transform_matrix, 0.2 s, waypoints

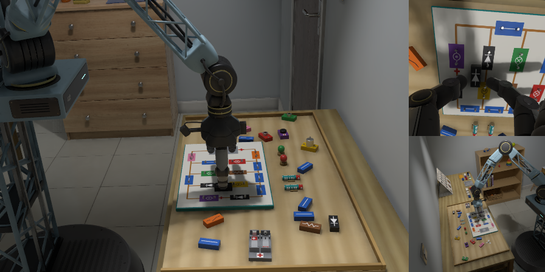R 613 -293 68, 0 1 -100, 4 100 1, 33, tips 0 -30 176, 30 125 157, 0 27 178, -30 125 157. Base. Camera 578 -1379 708, -1 90 -43, 100 -2 -6
matrix: -0.999 0.035 -0.003 0.613 0.035 0.999 0.007 -0.293 0.003 0.007 -1.000 0.068; gripper: 0.033; thumb: 0.000 -0.030 0.176; index: 0.030 0.125 0.157; middle: 0.000 0.027 0.178; ring: -0.030 0.125 0.157
base: 0.000 0.000 0.000

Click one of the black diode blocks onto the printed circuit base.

matrix: -0.999 0.035 -0.003 0.613 0.035 0.999 0.007 -0.294 0.003 0.007 -1.000 0.062; gripper: 0.028; thumb: 0.000 -0.026 0.176; middle: 0.000 0.024 0.178
